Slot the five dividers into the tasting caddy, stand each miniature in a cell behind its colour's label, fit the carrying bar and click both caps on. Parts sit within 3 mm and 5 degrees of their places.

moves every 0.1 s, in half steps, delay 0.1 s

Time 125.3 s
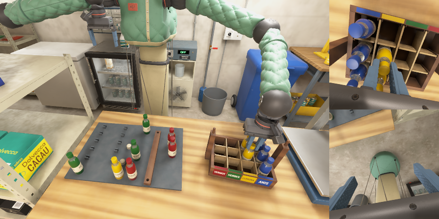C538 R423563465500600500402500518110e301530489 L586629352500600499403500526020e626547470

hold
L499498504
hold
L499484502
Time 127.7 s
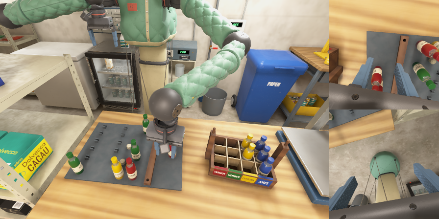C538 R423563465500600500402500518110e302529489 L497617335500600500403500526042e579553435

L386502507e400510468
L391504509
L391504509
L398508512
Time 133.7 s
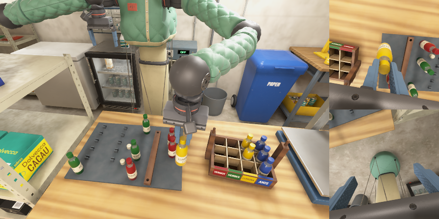C538 R423563465500600500402500518110e302529489 L518594330500600500403500526020e590542438

L613498508
L611500510e541494527
L610500515e539492526
L609498517e538496528
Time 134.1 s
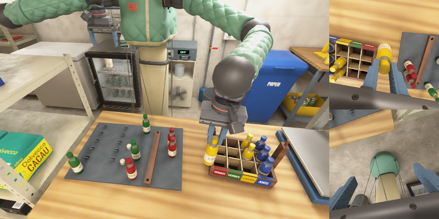C538 R423563465500600500402500518110e302529489 L543595332500600500403500526020e604540446

L609500519e536498529
L608498522e533500527
L604496522e531496526
L598500524e529494526
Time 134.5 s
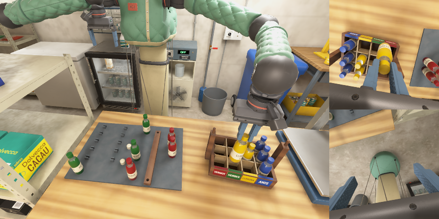C538 R423563465500600500402500518110e301529489 L564595335500600500403500526020e613539453

L579498522
L553496516
L525496510
hold
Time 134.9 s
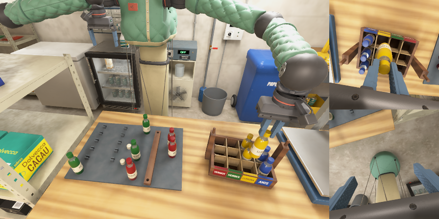C538 R423562465500600500402500518110e301530489 L582596339500600500403500526020e621537461

L499494502
hold
hold
hold
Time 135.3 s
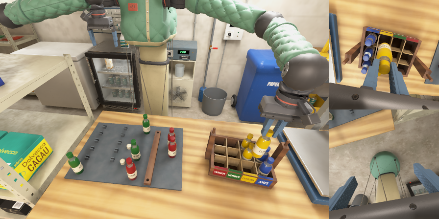C538 R423563465500600500402500518110e301530489 L583596339500600500403500526020e621537461

hold
L495494505
hold
hold
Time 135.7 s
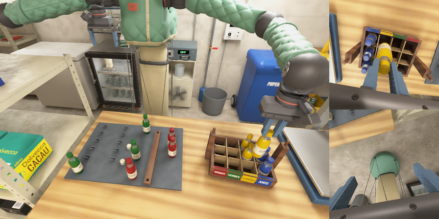C538 R423563465500600500402500518110e301530489 L583596339500600500403500526020e621537461

L497494503
hold
L499496502
L499506502
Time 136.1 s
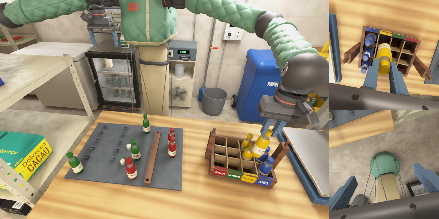C538 R423563465500600500402500518110e301530489 L583596339500600500403500526020e621537461

L499522502
L500546502
L500570502
L499584502
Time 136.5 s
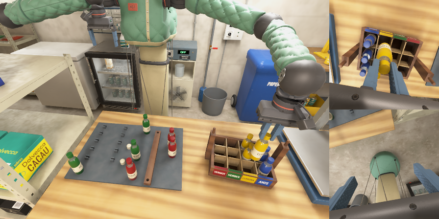C538 R423563465500600500402500518110e301530489 L583602339500600500403500526020e621540461

L499586502
L497578503498500500500e471530482
L497570505e471528482
L499544502
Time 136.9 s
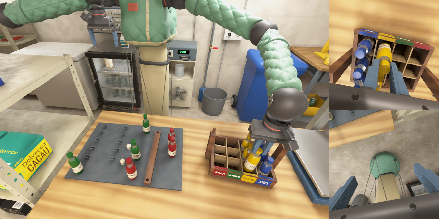C538 R423563465500600500402500518110e301530489 L583623339500600500403500526020e617547461

L499526502
L499510504
hold
hold
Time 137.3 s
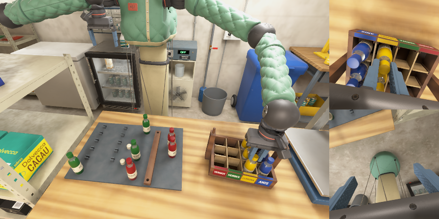C538 R423563465500600500402500518110e301529489 L583629339500600500403500526020e617549460

L499496502
L499498502500500500522
hold
hold
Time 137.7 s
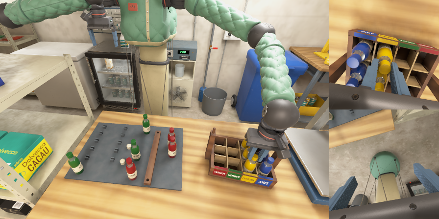C538 R423563465500600500402500518110e301530489 L583629339500600500403500526042e616549460

hold
L499492502
L499478502
L497460503
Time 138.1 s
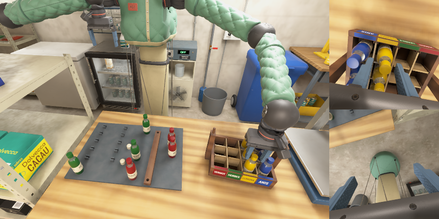C538 R423563465500600500402500518110e301530489 L583628339500600500403500526042e617549461

L493436504
L483422506
L453440511
L422468517e473502472
